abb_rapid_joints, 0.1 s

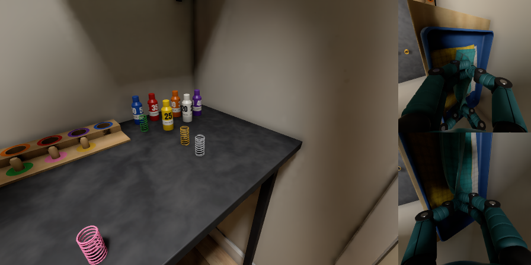R joints 125 43 -47 54 78 -91 12, 680 -88 505, 54 29 -79, 70 37 61, 0, tips 0 -15 142, 12 -4 142, -12 -5 144. L joints 147 29 -87 53 -93 101 77, 611 25 501, 54 29 -79, 70 37 61, 0, tips 0 13 143, 12 3 143, -12 2 145. Torso joints 431. Base. Head -14 29. Camera 191 -22 233, 85 -22 -48, -25 -97 0
T_ROB_R: MoveAbsJ [124.6,43.1,-47.3,54.4,78.4,-91.1,12.0], vmax, fine, tool0;
T_ROB_R: g_MoveTo 0.0;
T_ROB_R: Set_thumb [0.0,-14.9,142.2];
T_ROB_R: Set_index [11.5,-4.1,142.0];
T_ROB_R: Set_middle [-11.5,-4.8,144.0];
T_ROB_L: MoveAbsJ [147.1,28.9,-87.2,53.2,-92.7,100.7,77.4], vmax, fine, tool0;
T_ROB_L: g_MoveTo 0.0;
T_ROB_L: Set_thumb [0.0,13.1,142.6];
T_ROB_L: Set_index [11.5,2.6,142.6];
T_ROB_L: Set_middle [-11.5,1.6,145.4];
Set_torso [431.3];
Set_base [0.0,0.0,0.0];
Set_head [-14.2,28.6];

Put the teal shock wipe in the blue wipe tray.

T_ROB_R: MoveAbsJ [124.5,43.7,-47.2,55.4,78.9,-92.6,12.4], vmax, fine, tool0;
T_ROB_R: Set_thumb [0.0,6.9,131.0];
T_ROB_R: Set_index [11.5,-17.6,133.9];
T_ROB_R: Set_middle [-11.5,-22.5,132.2];
T_ROB_L: MoveAbsJ [147.3,28.9,-86.5,53.3,-91.7,101.4,77.9], vmax, fine, tool0;
T_ROB_L: Set_thumb [0.0,-11.4,128.6];
T_ROB_L: Set_index [11.5,16.6,134.5];
T_ROB_L: Set_middle [-11.5,23.1,132.5];
Set_base [-0.1,0.1,0.0];
